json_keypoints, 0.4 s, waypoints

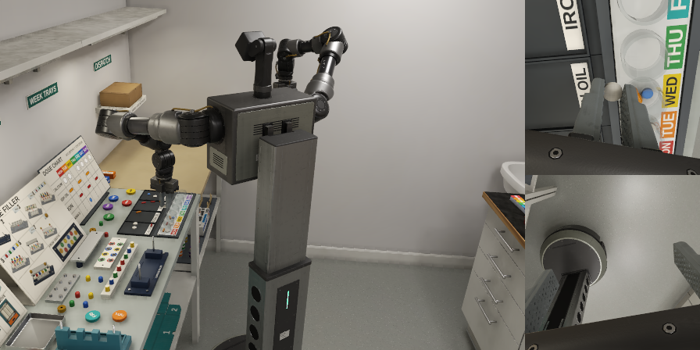R 485 -447 1287, 0 0 -100, 0 -100 0, 110. L 421 214 956, 0 0 -100, -84 -55 0, 17. Base. Camera -1284 972 1932, 73 -54 -41, -58 -81 5
{"right": {"points": [485.0, -447.1, 1406.6, 485.0, -382.1, 1286.6, 484.9, -512.1, 1286.6]}, "left": {"points": [421.1, 213.5, 1076.1, 405.7, 203.6, 956.1, 436.5, 223.7, 956.1]}, "base": [0.0, 0.0, 0.000]}

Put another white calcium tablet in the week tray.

{"right": {"points": [484.1, -446.1, 1407.2, 484.1, -381.1, 1287.2, 484.0, -511.1, 1287.2]}, "left": {"points": [413.3, 168.1, 1068.4, 399.7, 159.0, 948.4, 427.3, 177.0, 948.5]}, "base": [0.3, 0.0, 0.001]}
